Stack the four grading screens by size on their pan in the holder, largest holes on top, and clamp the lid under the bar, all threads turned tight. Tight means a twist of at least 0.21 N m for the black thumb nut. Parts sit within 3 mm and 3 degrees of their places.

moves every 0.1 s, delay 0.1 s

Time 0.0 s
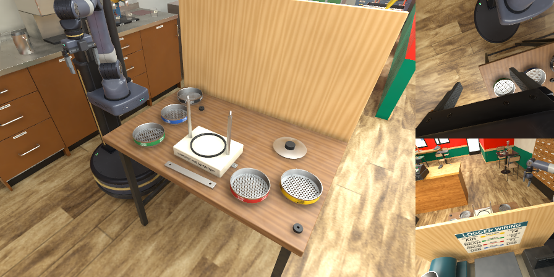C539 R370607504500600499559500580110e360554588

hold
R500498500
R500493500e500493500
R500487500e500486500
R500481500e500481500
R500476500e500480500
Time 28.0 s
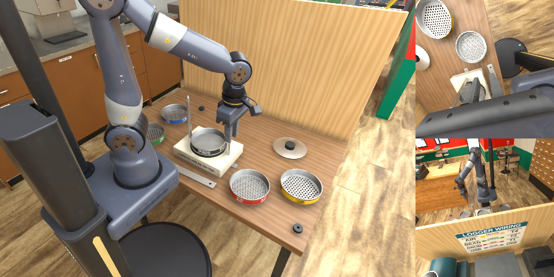C539 R524626397500600500443500418024e457517393

R517557476
R515559479
R512560483
R509561487
R506553491
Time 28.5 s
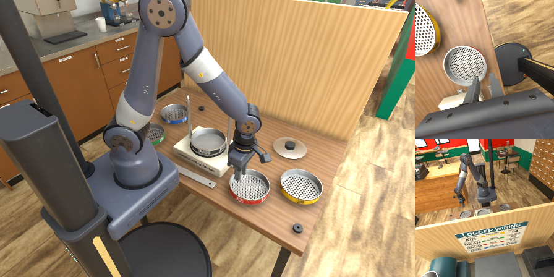C539 R531658386499600500443500418024e488528389

R503540495
R501523499
R500508500
hold
hold
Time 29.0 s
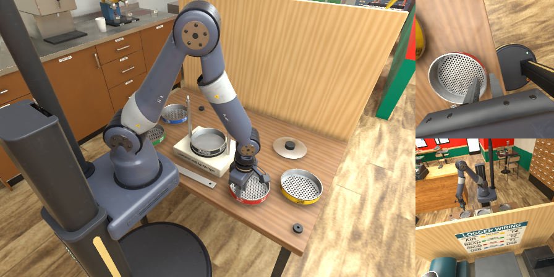C539 R532670385500600500443500418024e498534388

R500511500
R500522499
R500526499
R500522500
R499514500
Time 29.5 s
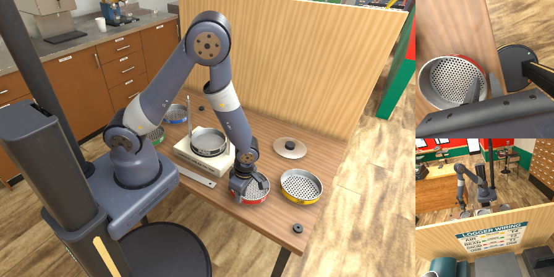C539 R532680385500600500443500418024e506541387

hold
hold
hold
R500499500500500500476
hold
hold
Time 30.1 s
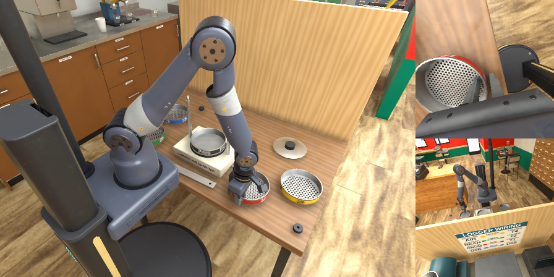C539 R532681385500600500443500418013e507542387

hold
hold
hold
R500497500500500500500
R500483500
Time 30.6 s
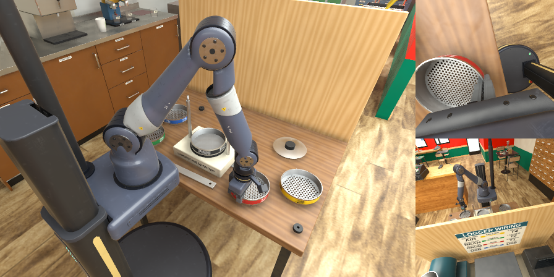C539 R532681385500600500443500418002e506542387

R500466500
R500448500
R500438500
R500433500
R500432501
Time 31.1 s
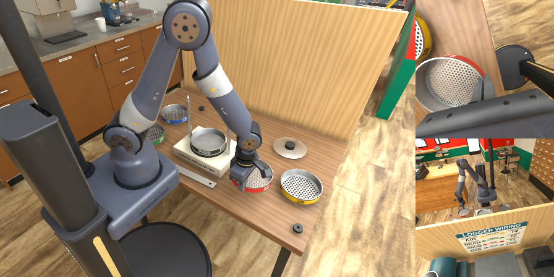C539 R532653385500600499443500418002e484526389

R499432502
R497434504
R491437513
R483442524
R474451535
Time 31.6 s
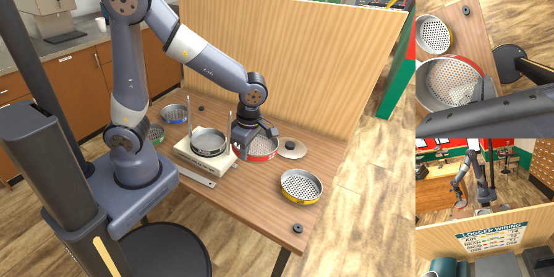C539 R529622389500600499443500418002e456517392

R469460542
R465470547
R463478551
R461487552
R461495553
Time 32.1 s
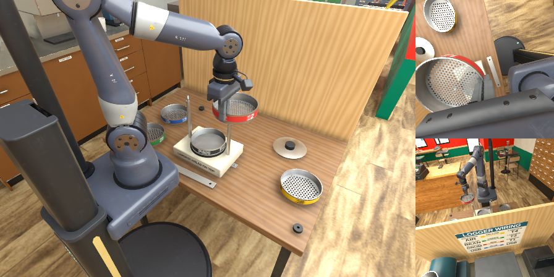C539 R509604416501600499443499418002e434517389

R462507552
R465518548
R474532535
R485543520
R494554509
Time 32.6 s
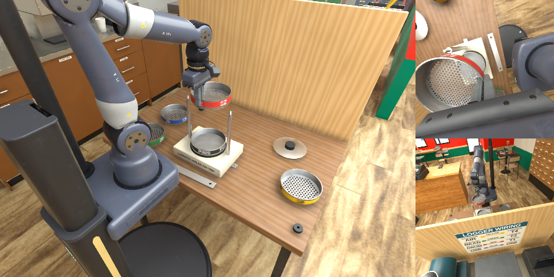C539 R494614436500600499443499418002e439516388

R499563503
R500566500
R500564499
R500553499
R500539499
